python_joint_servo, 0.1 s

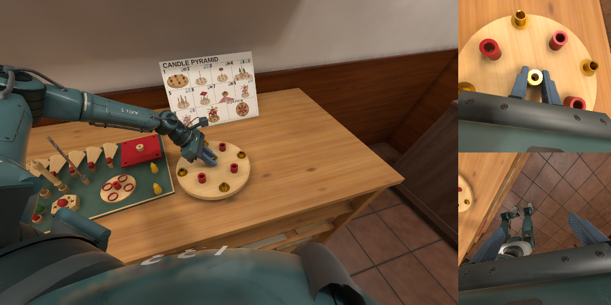R joints -16 142 43 84 -40 107 -151, 387 -285 535, 0 0 -100, 0 -100 0, 110. L joints 92 59 -127 91 -39 31 -75, 489 255 61, 22 -60 -77, -93 -38 2, 22. Torso joints 448. Base. Head 23 46. Camera 104 32 557, 64 27 -72, 39 -92 0
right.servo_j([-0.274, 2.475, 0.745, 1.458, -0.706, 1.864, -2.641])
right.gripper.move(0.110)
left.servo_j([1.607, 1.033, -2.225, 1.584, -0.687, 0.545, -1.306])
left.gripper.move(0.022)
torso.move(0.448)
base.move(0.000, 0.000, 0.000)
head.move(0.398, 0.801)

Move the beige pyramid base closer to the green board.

right.servo_j([-0.271, 2.470, 0.744, 1.463, -0.707, 1.863, -2.640])
left.servo_j([1.615, 1.061, -2.226, 1.602, -0.694, 0.553, -1.312])
left.gripper.move(0.009)
head.move(0.396, 0.799)
